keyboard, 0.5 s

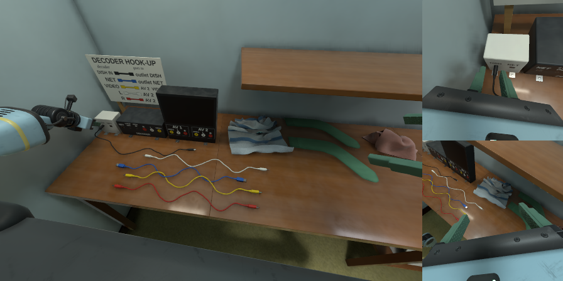R 352 198 189, -29 60 74, 75 -34 57, 110. L -578 460 550, -10 72 69, 95 28 -15, 32. Base. Head 9 47. Camera 564, 0 73 68, 100 0 0

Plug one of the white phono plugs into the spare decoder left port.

L> r10 s5
